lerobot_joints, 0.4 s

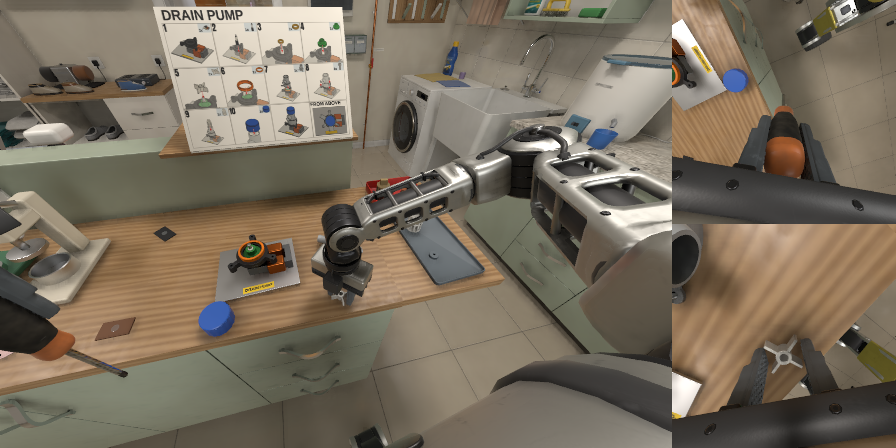R joints 83 38 -109 117 74 -72 131, 350 -125 14, 0 0 -100, -76 -65 0, 37. L joints 112 60 -79 132 -60 104 125, 280 200 287, -2 -1 -100, -74 67 1, 29. Torso joints 458. Base. Head -20 44. Camera 117 -28 475, 68 -25 -69, -34 -94 0
{"right_j1.pos": 83.3, "right_j2.pos": 38.3, "right_j3.pos": -108.9, "right_j4.pos": 116.7, "right_j5.pos": 74.5, "right_j6.pos": -72.1, "right_j7.pos": 131.1, "right_grip.pos": 34, "left_j1.pos": 111.6, "left_j2.pos": 59.6, "left_j3.pos": -78.9, "left_j4.pos": 131.8, "left_j5.pos": -59.8, "left_j6.pos": 103.5, "left_j7.pos": 125.1, "left_grip.pos": 26, "t1.pos": 458.0, "forward.pos": 0.0, "left.pos": 0.0, "turn_left.pos": 0.0, "pan.pos": -20.1, "tilt.pos": 43.9}

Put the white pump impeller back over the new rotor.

{"right_j1.pos": 83.3, "right_j2.pos": 38.3, "right_j3.pos": -109.0, "right_j4.pos": 116.7, "right_j5.pos": 74.4, "right_j6.pos": -72.0, "right_j7.pos": 131.1, "right_grip.pos": 0, "left_j1.pos": 111.6, "left_j2.pos": 59.6, "left_j3.pos": -78.9, "left_j4.pos": 131.8, "left_j5.pos": -59.8, "left_j6.pos": 103.5, "left_j7.pos": 125.1, "left_grip.pos": 0, "t1.pos": 458.2, "forward.pos": -0.2, "left.pos": 0.0, "turn_left.pos": 0.0, "pan.pos": -20.0, "tilt.pos": 43.9}
